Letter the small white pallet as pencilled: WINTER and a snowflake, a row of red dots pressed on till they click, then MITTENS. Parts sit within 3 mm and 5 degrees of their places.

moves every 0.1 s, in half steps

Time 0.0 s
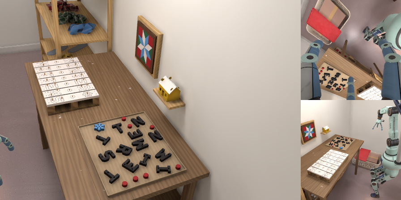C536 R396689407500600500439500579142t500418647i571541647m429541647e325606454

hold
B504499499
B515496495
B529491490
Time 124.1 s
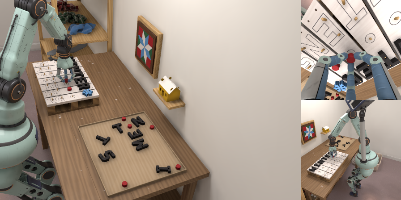C536 R401742620500600500571500570018t500483646i515508646m485509646e385614564

R500504502
R500508502
R500510502
R500510500
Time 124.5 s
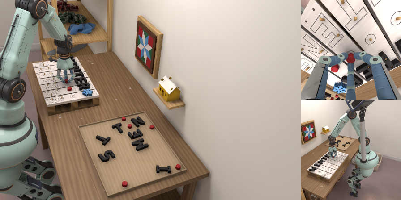C536 R400744621500600500571500570018t500483646i515508646m485509646e386615565

R500510500
R500510500
R500512500
Rt500506497i494496497m506495496
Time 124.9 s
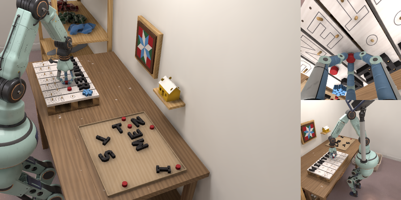C536 R400746621500600500571500571018t500483646i515508646m485509646e386616566

Rm506495497
hold
hold
Rt500504499i496498499m504497498
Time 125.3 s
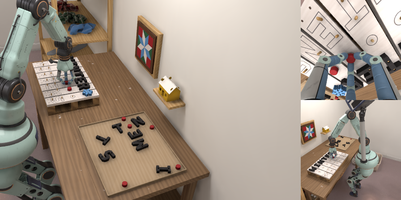C536 R400746621500600500571500570019t500483646i515508646m484509646e386616566

Rt500501500i499500500m501499500
Rt500498500i502501500m499501500
Rt500496500i503502500m497502500
Rt500496500i504502500m496502500
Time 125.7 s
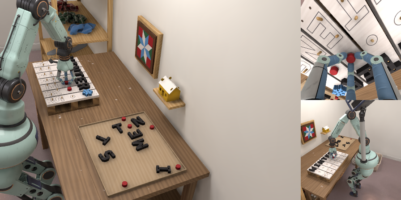C536 R400746621500600500571500570024t500480647i518510647m482510646e386616566

Rt500497500
Rt500497500i502502500
hold
Ri501501500
hold
R500496500
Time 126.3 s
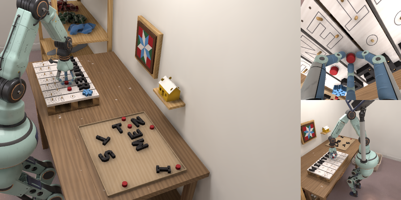C536 R400746621500600500571500570031t500476647i520512647m480511646e386616566

R500484500m500501500
R502472498
R506460491
R516454473
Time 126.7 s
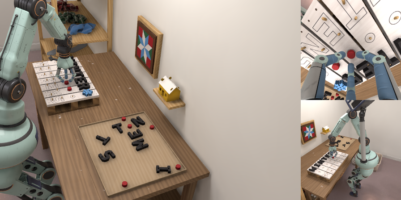C536 R401740620500600500571500570032t500476647i521512647m480512646e385613562

R534464444
R550478417500498500500
R561490403
R565496395
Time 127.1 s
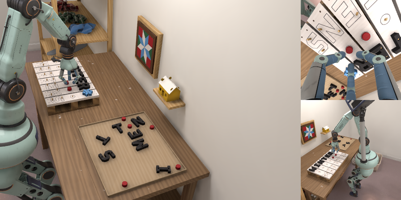C536 R411734603500600501570499571032t500476647i521512647m480512646e384609549

R565500395498498500500
R568504392
R565506393
R565506393
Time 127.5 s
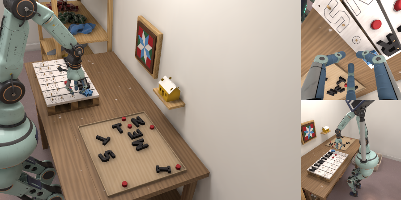C536 R425735580499600501570500572032t500476647i521512647m480512646e383607540

R568510392498498500500
R568512392
R568514392496498497500
R567516394496498497500
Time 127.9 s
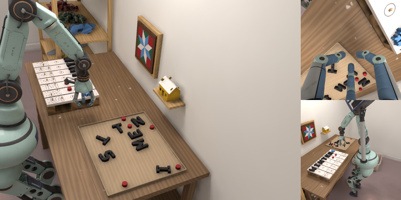C536 R440737556499600501569500573032t500476647i521512647m480512646e388607537

R567518396
R568518392498498500500
R567518394
R568518392498498498500
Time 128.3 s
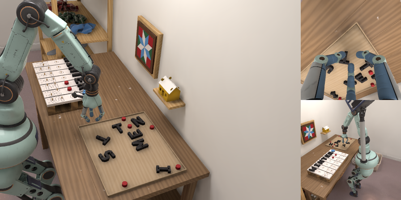C536 R455741532499600501568500573032t500476647i521512647m480512646e399611533

R567518394
R567518394498498500500
R568518392
R570518392498498498500
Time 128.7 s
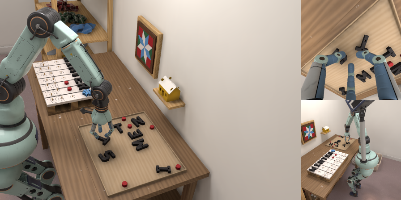C536 R469745509499600501567500574032t500476647i521512647m480512646e412618524

R567518394
R567518394498498500500
R567520394
R570520392
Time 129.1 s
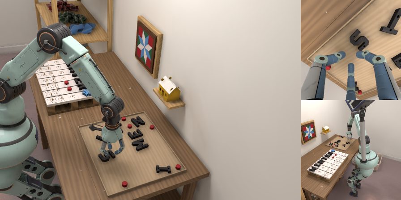C536 R483748485499600501566500575032t500476647i521512647m480512646e424628512

R568520392498498498500
R561522403
R552526417
R540528435
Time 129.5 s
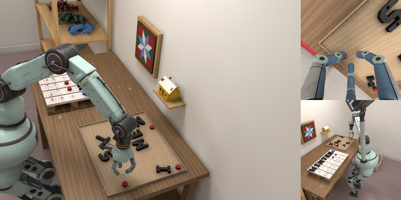C536 R497753464499600501565500576032t500476647i521512647m480512646e433643499

R524526462
R512520482
R505510495
hold
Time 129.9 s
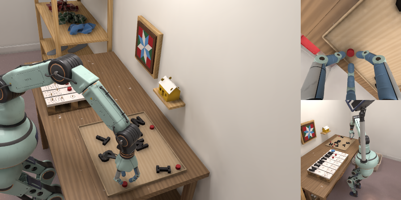C536 R500757458500600501565500576032t500476647i521512647m480512646e436649495

hold
R500512500498500500500
R498522500
R500528500
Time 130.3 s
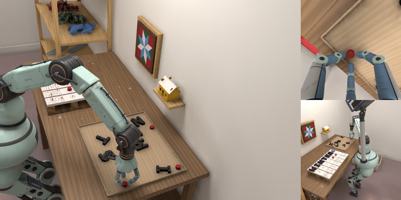C536 R500760458500600500565500576032t500476647i521512647m480512646e437650495

R500526500
R500520500
R500514500
hold
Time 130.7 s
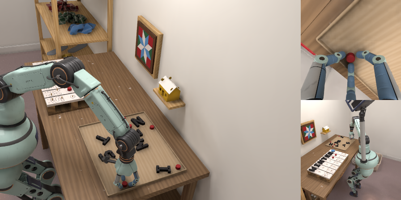C536 R500764458500600500565500576032t500476647i521512647m480512646e438652495

hold
hold
hold
Rt500505500i495497500m504497500
hold
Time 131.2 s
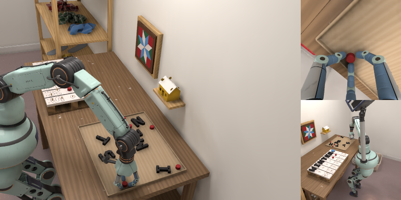C536 R500764458500600500565500576027t500479647i519511647m481511646e438652495

Rt500505500i495497500
Rt500505500i495497500m504498500
Rt500505500i497498500m504498500
Rt500502499i496498498m503498499
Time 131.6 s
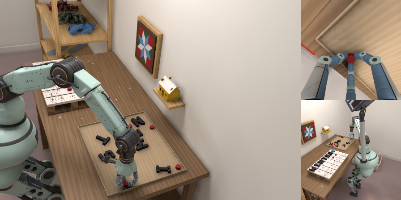C536 R500764458500600500565500576021t500482648i516509648m484510647e438652495

Rt500505497i492495495m507496496
Rt500508495i488493492m511493493
Ri489493494
Ri490494495
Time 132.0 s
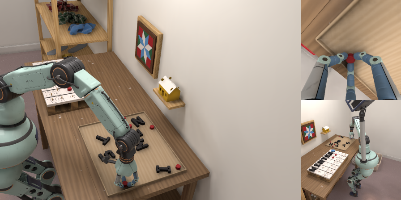C536 R500764458500600500565500576019t500482646i514508646m484509646e438652495

Rm510495495
hold
hold
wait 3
R500498500
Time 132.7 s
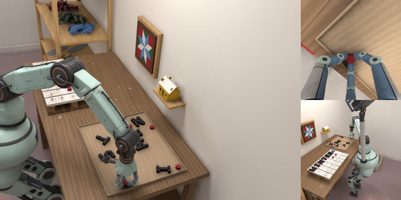C536 R500764458500600500565500576019t500482646i514508646m484509646e438652495

R500488500
R500474502
R494460511
R485450523
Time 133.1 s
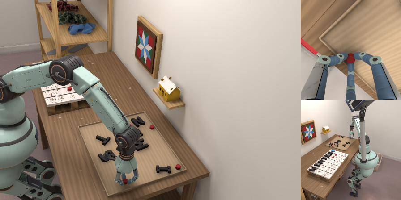C536 R499759459500600500565500576019t500482646i514508646m484509646e436648496

R467452552500498500500
R451460580
R441470598
R437478605
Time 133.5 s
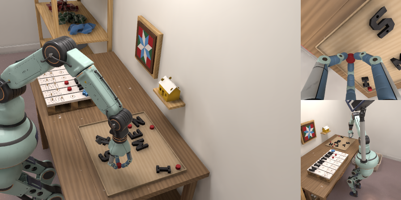C536 R490750474501600499564500576019t500482646i514508646m484509646e428634507

R434482611502498502500
R432484608
R435484607
R434484609502498500500
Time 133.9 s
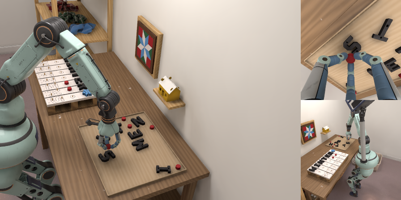C536 R475746499501600499564500577019t500482646i514508646m484509646e417621520

R432484608
R432484608502498502500
R435484607502498502500
R436484609502498502500
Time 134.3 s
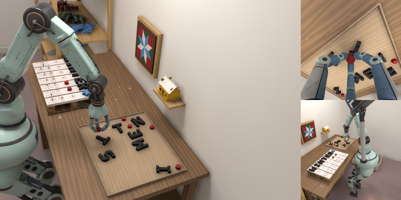C536 R461742522501600499563500578019t500482646i514508646m484509646e404613530

R434484609502498502500
R434484609502498502500m510493495
R436484609
R436484609502498500500
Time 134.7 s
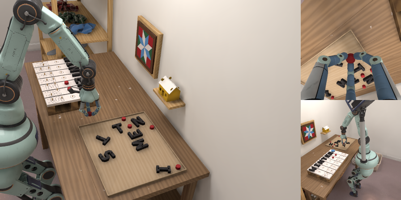C536 R446739547500600499561500579019t500482646i514508646m484508646e392608536

R435484607
R434486609502498502500
R436490609502498502500
R436492611502498502500
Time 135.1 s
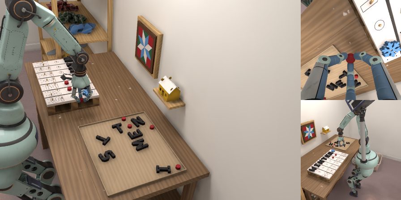C536 R432736570501600499560501580019t500482646i514508646m484508646e384607539

R436496611
R435500613502498500500
R436504609
R436504611502498502500
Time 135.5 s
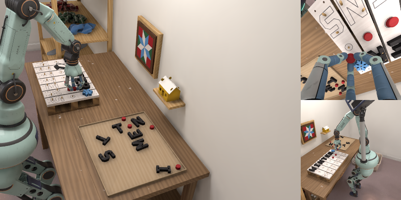C536 R417735594501600499559500581019t500482646i514508646m484508646e384608546

R435504613
R436504611t500509496m511495495
R434504611504498501500
R434508611
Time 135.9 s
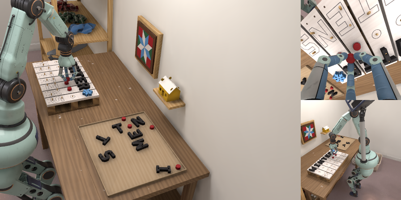C536 R402736619501600499558500581019t500482646i514508646m484509646e384612559

R445516595502498502500
R457524577
R476526548
R489524522
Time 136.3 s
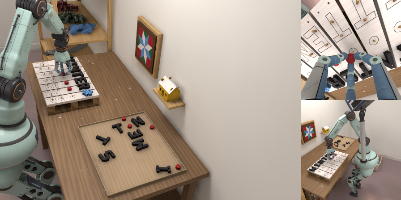C536 R393741635500600499557501582019t500482646i514508646m484509646e383618572

R496516507
hold
hold
hold
R502502500
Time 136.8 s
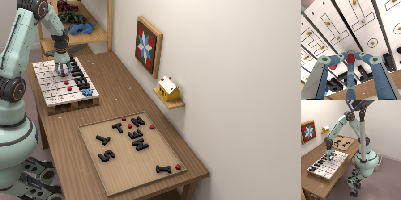C536 R392743636500600500557500582019t500482646i514508646m484509646e383619574

R502506502
R502508502
R502510502
R502510500
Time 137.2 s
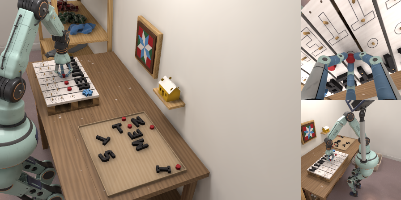C536 R393744636500600500557500582019t500482646i514508646m484509646e384620575

R500510500
R500508500
R500506500
hold
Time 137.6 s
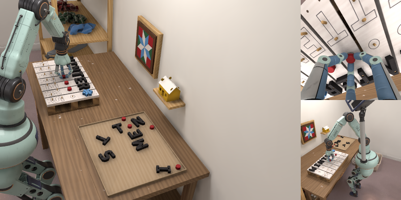C536 R393746636500600500557500582019t500482646i514508646m484509646e384621576

hold
Rt500506497i493495497m508495496
Rt500502499i498498499m503498499
Rt500499500i501501500m499501500
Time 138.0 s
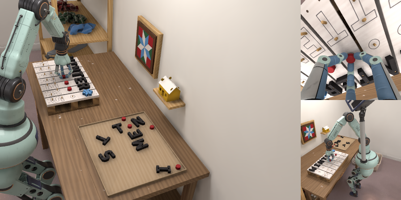C536 R393746636500600500557500582020t500482646i515508647m484509646e384621576

Rt500497500i502502500m497502500
Rt500496500i503502500m496502500
hold
Ri503502500m499501500
